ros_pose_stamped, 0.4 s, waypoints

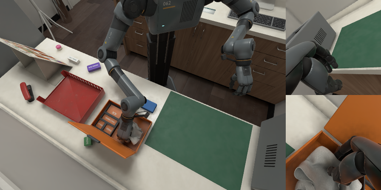R 587 -384 25, 4 -1 -100, 80 -59 3, 0, tips 19 44 121, 25 61 125, 6 61 125, -13 57 121. L 498 227 128, 18 -2 -98, -98 9 -18, 27, tips 17 -25 123, 25 -68 124, 6 -69 125, -15 -69 121. Base. Camera 747 -298 800, -45 5 -89, 22 97 -5
right_pose: {position: {x: 0.5872, y: -0.3840, z: 0.0245}, orientation: {x: 0.893, y: 0.450, z: 0.014, w: 0.012}}
right_gripper: {position: 0.0005}
right_thumb: {thumb_x: 0.0186, thumb_y: 0.0438, thumb_z: 0.1205}
right_index: {index_x: 0.0247, index_y: 0.0608, index_z: 0.1247}
right_middle: {middle_x: 0.0056, middle_y: 0.0608, middle_z: 0.1249}
right_ring: {ring_x: -0.0135, ring_y: 0.0572, ring_z: 0.1211}
left_pose: {position: {x: 0.4981, y: 0.2273, z: 0.1283}, orientation: {x: -0.669, y: 0.737, z: -0.070, w: 0.059}}
left_gripper: {position: 0.0270}
left_thumb: {thumb_x: 0.0168, thumb_y: -0.0251, thumb_z: 0.1235}
left_index: {index_x: 0.0255, index_y: -0.0684, index_z: 0.1244}
left_middle: {middle_x: 0.0056, middle_y: -0.0688, middle_z: 0.1246}
left_ring: {ring_x: -0.0145, ring_y: -0.0687, ring_z: 0.1207}
base: {forward: 0.0000, left: 0.0000, turn_left: 0.000}

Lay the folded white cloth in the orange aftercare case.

right_pose: {position: {x: 0.5925, y: -0.3887, z: 0.0256}, orientation: {x: 0.893, y: 0.450, z: 0.014, w: 0.012}}
right_gripper: {position: 0.0343}
right_thumb: {thumb_x: 0.0166, thumb_y: 0.0211, thumb_z: 0.1241}
right_index: {index_x: 0.0255, index_y: 0.0700, index_z: 0.1245}
right_middle: {middle_x: 0.0056, middle_y: 0.0710, middle_z: 0.1243}
right_ring: {ring_x: -0.0147, ring_y: 0.0685, ring_z: 0.1210}
left_pose: {position: {x: 0.4979, y: 0.2276, z: 0.1281}, orientation: {x: -0.669, y: 0.737, z: -0.070, w: 0.058}}
left_gripper: {position: 0.0273}
left_thumb: {thumb_x: 0.0167, thumb_y: -0.0249, thumb_z: 0.1235}
left_index: {index_x: 0.0257, index_y: -0.0679, index_z: 0.1245}
left_middle: {middle_x: 0.0056, middle_y: -0.0683, middle_z: 0.1244}
left_ring: {ring_x: -0.0147, ring_y: -0.0680, ring_z: 0.1207}
